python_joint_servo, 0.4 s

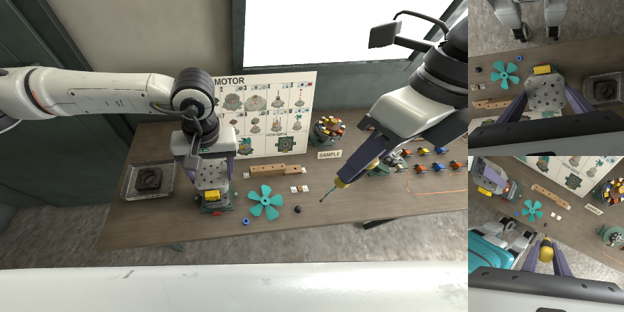R joints 106 61 -79 133 -67 103 -130, 303 -228 1083, 0 0 -100, 41 -91 0, 29. L joints 90 25 -94 113 -91 87 -87, 372 57 940, 0 0 -100, -9 100 0, 88. Torso joints 393. Base. Head -1 54. Camera 144 -1 1352, 59 -1 -81, -2 -100 0
right.servo_j([1.855, 1.070, -1.380, 2.313, -1.161, 1.795, -2.261])
right.gripper.move(0.029)
left.servo_j([1.577, 0.437, -1.636, 1.965, -1.590, 1.514, -1.523])
left.gripper.move(0.088)
torso.move(0.393)
base.move(0.000, 0.000, 0.000)
head.move(-0.017, 0.942)

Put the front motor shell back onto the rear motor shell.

right.servo_j([1.856, 1.071, -1.379, 2.315, -1.161, 1.795, -2.261])
right.gripper.move(0.000)
left.servo_j([1.564, 0.437, -1.646, 1.966, -1.607, 1.504, -1.521])
left.gripper.move(0.076)
head.move(-0.017, 0.941)
